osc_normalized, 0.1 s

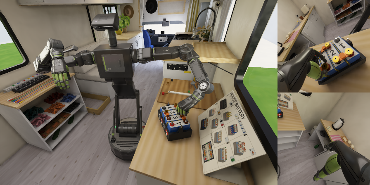R 381 -210 382, 0 -1 -100, 92 39 0, 96, tips 15 -12 123, 21 106 124, 4 106 125, -13 107 122, -28 104 102. L 388 486 135, -1 0 -100, -22 98 0, 13, tips 8 -28 124, 22 -66 125, 6 -45 69, -10 -41 62, -22 -40 56. Base. Camera 1005 282 726, -82 -10 -56, -7 100 -7

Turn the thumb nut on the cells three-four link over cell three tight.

[0.000, 0.000, 0.000, 0.000, 0.000, 0.000, -1.00, 0.000, 0.000, 0.000, 0.000, 0.000, 0.000, 0.000, 0.000, 0.000, 0.000, 0.000, 0.000, 0.000, 0.000, 0.000, 0.000, 0.000, 0.000, 0.000, 0.000, 0.000, 0.78, -0.001, -0.029, -0.002, 0.003, 0.029, -0.002, 0.000, 0.000, 0.000, 0.000, 0.000, 0.000, 0.000, 0.000, 0.000, 0.000, 0.000, 0.000]
